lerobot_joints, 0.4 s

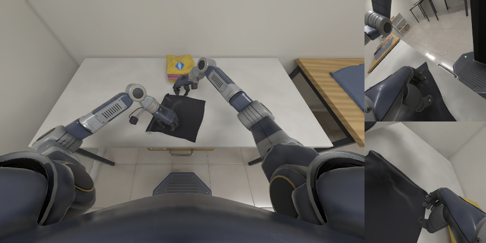R joints 9 62 -56 47 75 -66 -50, 614 3 855, 0 1 -100, 30 96 1, 28, tips 15 27 123, 21 69 125, 4 71 125, -12 70 121, -27 73 109. L joints 47 57 -88 95 90 -76 -63, 388 76 854, 0 0 -100, 28 96 0, 29, tips 15 -27 124, 21 -70 125, 4 -71 125, -12 -71 121, -27 -73 110. Torso joints 571. Base. Head 0 60. Camera 101 1 1415, 50 0 -87, 0 -100 0
{"right_j1.pos": 8.8, "right_j2.pos": 61.8, "right_j3.pos": -56.0, "right_j4.pos": 46.6, "right_j5.pos": 74.7, "right_j6.pos": -65.7, "right_j7.pos": -50.2, "right_grip.pos": 29, "right_thumb_x.pos": 15.4, "right_thumb_y.pos": 26.7, "right_thumb_z.pos": 123.4, "right_index_x.pos": 20.6, "right_index_y.pos": 69.2, "right_index_z.pos": 125.0, "right_middle_x.pos": 3.9, "right_middle_y.pos": 70.7, "right_middle_z.pos": 125.0, "right_ring_x.pos": -12.5, "right_ring_y.pos": 70.4, "right_ring_z.pos": 121.2, "right_little_x.pos": -27.4, "right_little_y.pos": 72.9, "right_little_z.pos": 109.4, "left_j1.pos": 46.9, "left_j2.pos": 57.3, "left_j3.pos": -88.1, "left_j4.pos": 95.3, "left_j5.pos": 89.8, "left_j6.pos": -76.0, "left_j7.pos": -62.6, "left_grip.pos": 30, "left_thumb_x.pos": 15.4, "left_thumb_y.pos": -26.7, "left_thumb_z.pos": 123.6, "left_index_x.pos": 21.0, "left_index_y.pos": -70.1, "left_index_z.pos": 124.8, "left_middle_x.pos": 3.8, "left_middle_y.pos": -70.5, "left_middle_z.pos": 125.1, "left_ring_x.pos": -12.4, "left_ring_y.pos": -71.0, "left_ring_z.pos": 121.4, "left_little_x.pos": -27.2, "left_little_y.pos": -72.7, "left_little_z.pos": 109.5, "t1.pos": 570.7, "forward.pos": 0.0, "left.pos": 0.0, "turn_left.pos": 0.0, "pan.pos": -0.1, "tilt.pos": 60.1}

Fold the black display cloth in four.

{"right_j1.pos": 8.0, "right_j2.pos": 60.6, "right_j3.pos": -55.6, "right_j4.pos": 43.7, "right_j5.pos": 74.8, "right_j6.pos": -64.1, "right_j7.pos": -53.1, "right_grip.pos": 32, "right_thumb_x.pos": 15.4, "right_thumb_y.pos": 23.4, "right_thumb_z.pos": 124.3, "right_index_x.pos": 20.6, "right_index_y.pos": 69.9, "right_index_z.pos": 125.0, "right_middle_x.pos": 3.9, "right_middle_y.pos": 69.3, "right_middle_z.pos": 124.9, "right_ring_x.pos": -12.5, "right_ring_y.pos": 70.1, "right_ring_z.pos": 121.3, "right_little_x.pos": -27.3, "right_little_y.pos": 72.5, "right_little_z.pos": 109.4, "left_j1.pos": 46.1, "left_j2.pos": 55.9, "left_j3.pos": -89.9, "left_j4.pos": 92.5, "left_j5.pos": 89.7, "left_j6.pos": -74.1, "left_j7.pos": -65.3, "left_grip.pos": 33, "left_thumb_x.pos": 15.5, "left_thumb_y.pos": -23.3, "left_thumb_z.pos": 124.5, "left_index_x.pos": 21.0, "left_index_y.pos": -69.9, "left_index_z.pos": 125.8, "left_middle_x.pos": 4.8, "left_middle_y.pos": -70.0, "left_middle_z.pos": 125.1, "left_ring_x.pos": -12.4, "left_ring_y.pos": -70.7, "left_ring_z.pos": 121.4, "left_little_x.pos": -27.0, "left_little_y.pos": -72.3, "left_little_z.pos": 109.5, "t1.pos": 570.2, "forward.pos": 0.1, "left.pos": 0.0, "turn_left.pos": 0.0, "pan.pos": 0.0, "tilt.pos": 59.9}
